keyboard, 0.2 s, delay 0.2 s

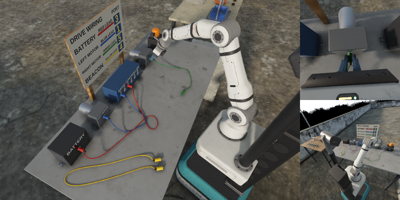R 6 796 1043, -45 87 21, 44 1 90, 13. Base. Camera 852, -1 77 64, 100 1 0

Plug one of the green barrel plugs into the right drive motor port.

> x13
